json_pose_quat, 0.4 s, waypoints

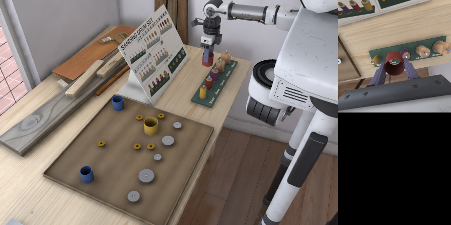R 569 -389 168, -1 1 -100, 5 -100 -1, 46. Base. Camera 195 713 952, 32 -63 -70, -89 -46 1
{"arm": {"position": [0.569, -0.389, 0.168], "rotation": [0.003, -1.000, -0.024, 0.003], "gripper": 0.046}, "base": [0.000, 0.000, 0.000]}

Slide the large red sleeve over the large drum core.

{"arm": {"position": [0.545, -0.508, 0.142], "rotation": [-0.002, -1.000, -0.024, 0.001], "gripper": 0.045}}
